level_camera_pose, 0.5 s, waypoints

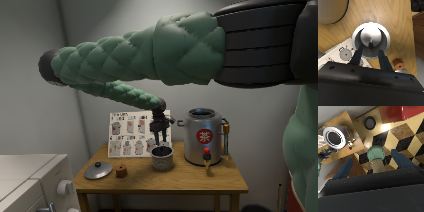R 551 -109 835, 0 100 0, 97 0 -26, 110. L -23 441 907, 0 100 0, -72 0 -70, 44. Base. Camera 595, -2 25 97, 100 8 0
R638473459500600500597500474110 L494610477500600500428500430044 B500500500

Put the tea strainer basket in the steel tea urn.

L494621477500600500428500430044
